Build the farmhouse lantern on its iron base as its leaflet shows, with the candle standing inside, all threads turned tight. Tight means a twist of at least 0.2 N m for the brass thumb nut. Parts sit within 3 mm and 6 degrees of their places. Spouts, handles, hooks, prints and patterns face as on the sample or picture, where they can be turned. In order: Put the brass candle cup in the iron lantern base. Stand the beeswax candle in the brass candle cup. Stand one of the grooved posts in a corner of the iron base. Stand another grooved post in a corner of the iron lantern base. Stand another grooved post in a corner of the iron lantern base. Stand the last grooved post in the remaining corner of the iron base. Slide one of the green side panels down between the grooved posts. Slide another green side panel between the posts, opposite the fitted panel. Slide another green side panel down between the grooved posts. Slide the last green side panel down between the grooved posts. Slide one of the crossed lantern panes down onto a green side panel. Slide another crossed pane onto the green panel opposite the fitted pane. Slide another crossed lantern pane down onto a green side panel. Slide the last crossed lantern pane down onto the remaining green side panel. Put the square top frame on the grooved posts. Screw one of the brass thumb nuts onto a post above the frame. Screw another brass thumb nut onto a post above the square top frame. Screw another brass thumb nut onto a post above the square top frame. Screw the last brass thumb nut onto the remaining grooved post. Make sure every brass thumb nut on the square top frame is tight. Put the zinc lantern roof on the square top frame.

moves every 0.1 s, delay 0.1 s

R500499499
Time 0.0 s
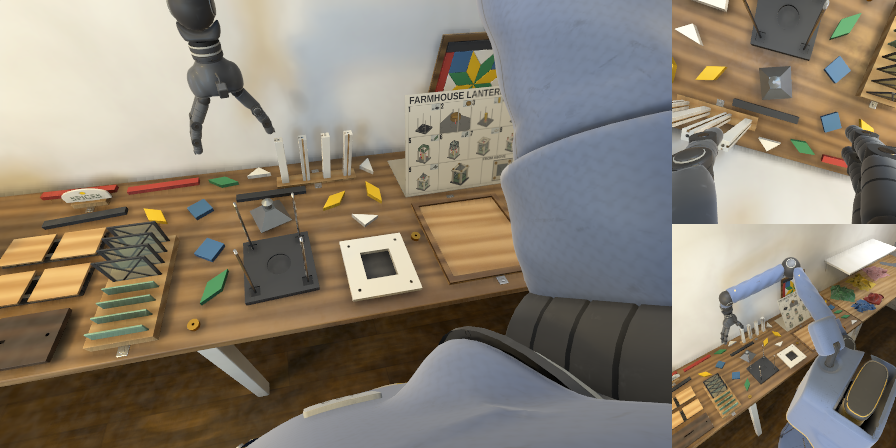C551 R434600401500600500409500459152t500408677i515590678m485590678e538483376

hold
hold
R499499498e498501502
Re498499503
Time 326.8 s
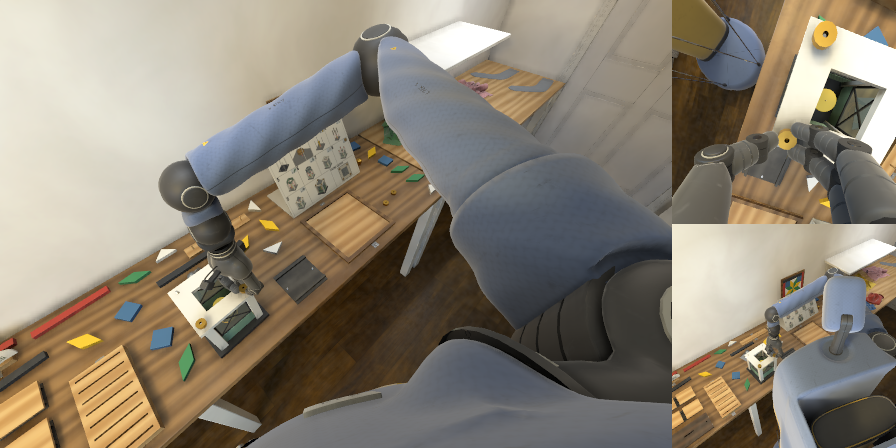C551 R437672333500600500415500553012t500482676i515518677m485516677e521553390

R500499498500511500500
Ri500488496
hold
Rt500509497i500491497m500493498
R499500498500498499500t500504499i500496499m500497499e499497500
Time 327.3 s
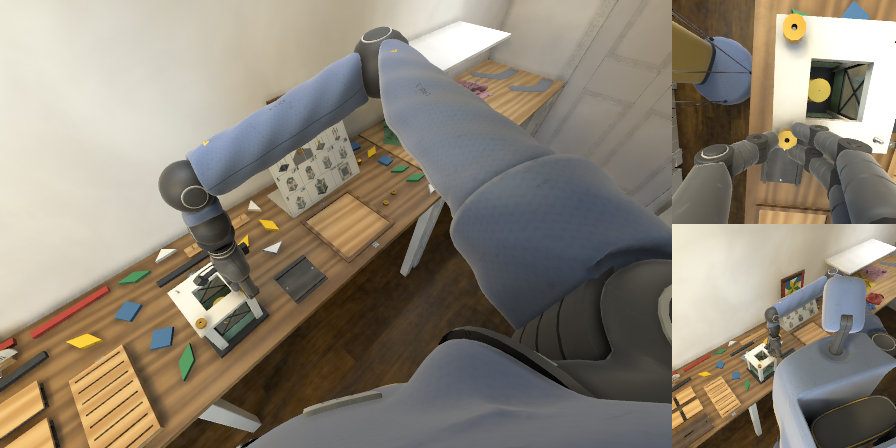C551 R437672333499600500426500568012t500482676i515518678m485516677e522555390

R499500499500495499500t500499500i500501500m500501500e495488500
R499500499500485500500t500498500i500502500m500502500e495478499
R499500499500472500500t500497500i500503500m500503500
R499499499500462500500t500496500i500504500m500504500
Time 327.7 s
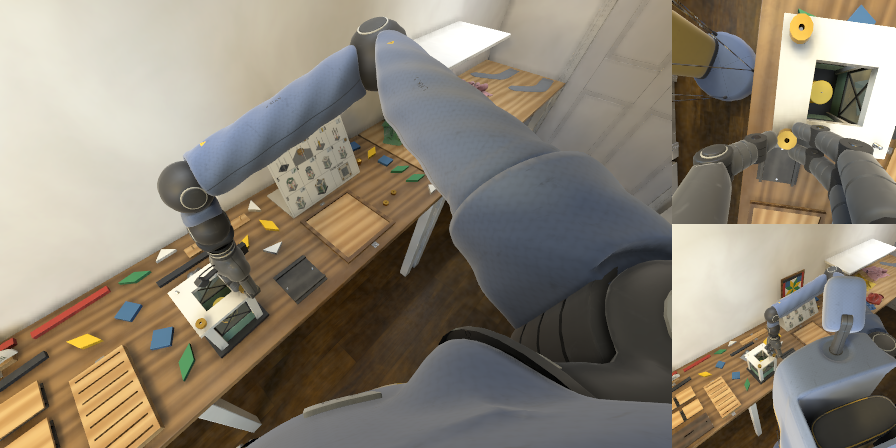C551 R437673333500600500420500560016t500480677i515520678m485517677e519549390

R500499500500456500500t500495500i500504500m500506500e499490499
R500498500500453500500i500502500m500507500
R499498499500453500500t500498500m500504500e498487499
R499499499500453500500
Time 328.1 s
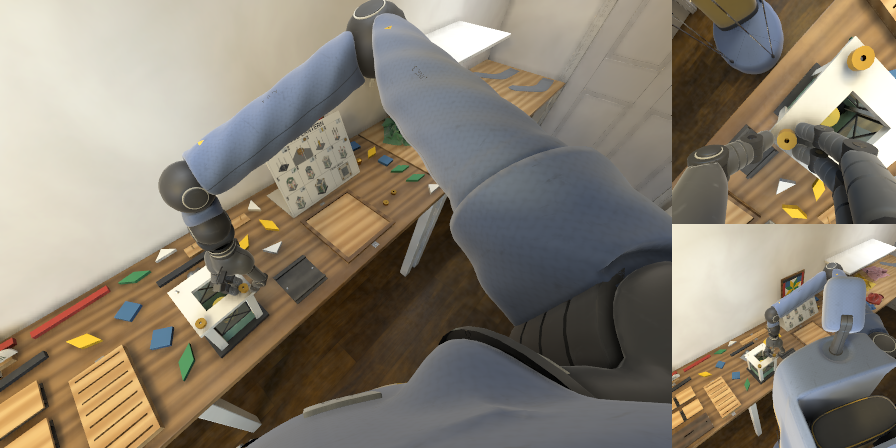C551 R437672333500600500400500500026t500475677i515524678m485523677e518544390

R499499500500453500500m500500501
R500500500500453499500
R499498500500455499500m500499500e500497500
R498498499500456500500
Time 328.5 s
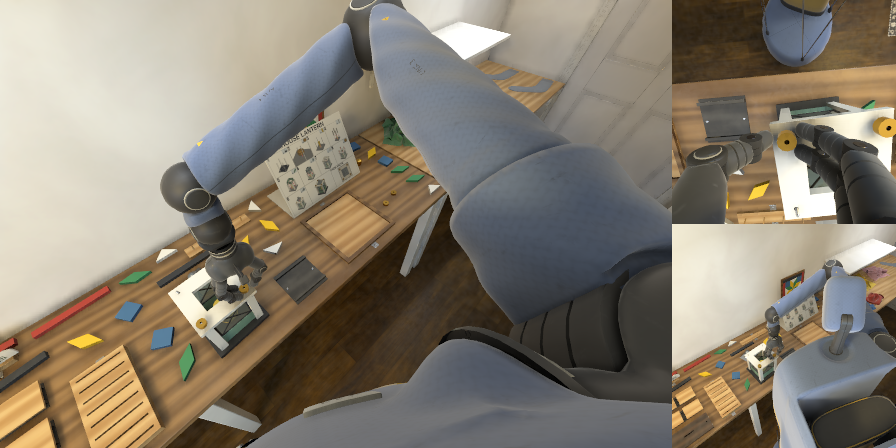C551 R437673334500600500425500434027t500475677i515524678m485525678e516540389

R499499499500456500500
R499499499500455500500e497489498
R498499498500453500500
R498499498500453500500
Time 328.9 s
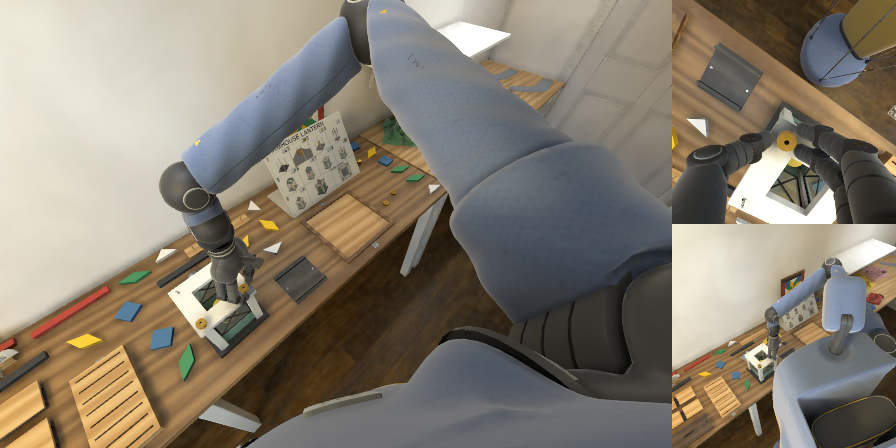C551 R437673334500600500483500401027t500475677i515524678m485524678e515537388

R499499499500453500500e494488496
R499499499500453500500
R499498498500453500500
R499498498500453500500e494488496
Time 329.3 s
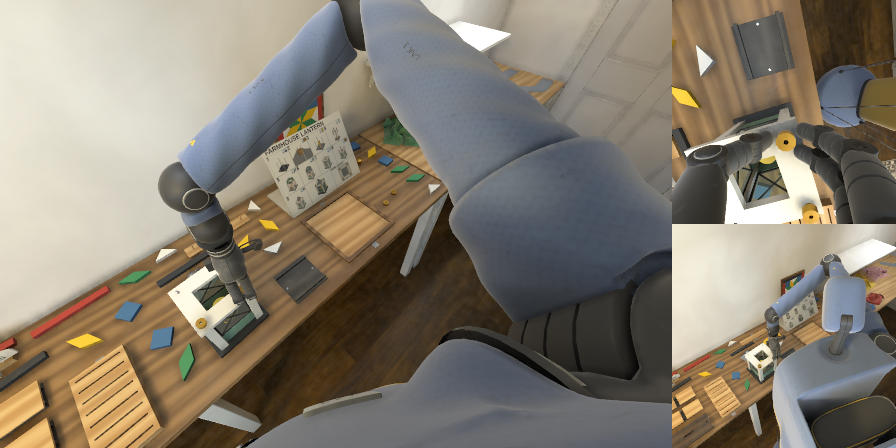C551 R436673334500600500553500415027t500475677i515524678m485524678e512531387

R499499497500453500500
R499499497500453500500
R499499498500452500500e492487494
R499499498500451500500
